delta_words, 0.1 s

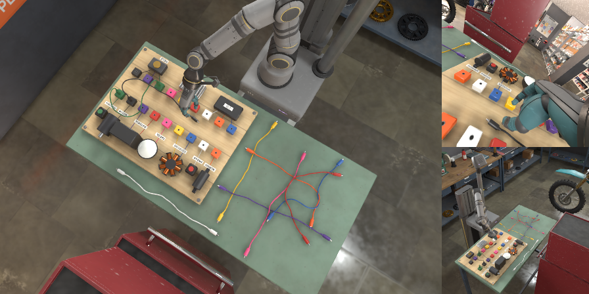R -104 1062 399, 15 98 -14, -67 0 -74, 16, tips 12 19 104, 13 60 105, 5 37 62. Base. Camera 1159, 0 97 24, 100 0 0

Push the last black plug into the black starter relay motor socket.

R right 1 down 43 away 2 ccw 1 open 1t500499500i500500500m499501499 B500500500
